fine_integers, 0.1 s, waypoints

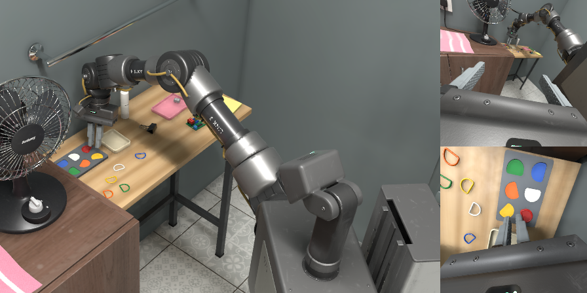R 490 -694 43, 10 20 -97, 93 -36 2, 11. L 373 81 202, 11 -99 -10, -99 -12 11, 110. Camera 401 718 1252, -14 -74 -65, -99 12 8
48993,-69426,4297,-24857,-17045,-2995,1084,37254,8094,20230,14184,-11372,11552,11000

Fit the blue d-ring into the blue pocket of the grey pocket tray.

48107,-69197,4698,-25019,-16827,-3005,1084,37251,8095,20298,14189,-11375,11558,11000
